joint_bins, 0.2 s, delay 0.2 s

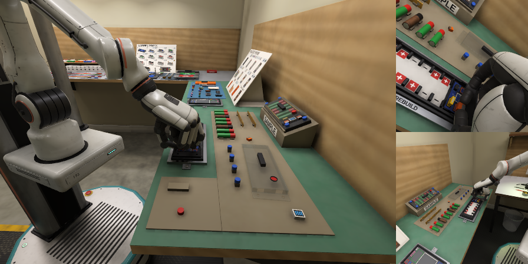R joints 1 -7 130 22 28 -49, 534 63 843, -1 0 -100, 95 31 0, 3, tips 24 50 154, 26 84 156, 9 64 89, -14 61 79, -31 59 72. Torso joints 347. Base. Camera 749 -343 1143, -32 83 -46, 93 37 1

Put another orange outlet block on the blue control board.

128 128 128 128 128 128 18 128 126 129 127 129 128 128 127 134 128 126 135 128 126 133 128 128 128 128
